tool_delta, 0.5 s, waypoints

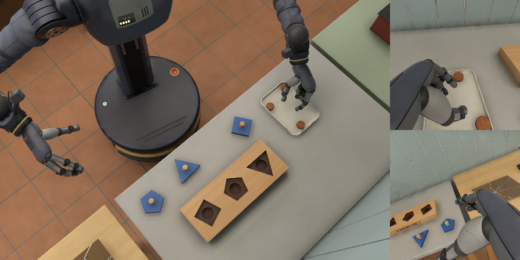R -313 999 338, 80 58 13, 17 -1 -99, 96, tips 15 -12 123, 21 106 124, 4 106 125, -13 107 122, -28 104 102. L 324 1205 569, -36 82 -45, -78 0 63, 23, tips 15 -20 124, 15 -74 125, 7 -44 74, -10 -40 66, -21 -39 60. Base. Camera 1254, 0 93 36, 100 0 0

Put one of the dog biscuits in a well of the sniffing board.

R500500500 L511545501482499526501t501500500i500501500m500500499r500500500l500500500 B500500500
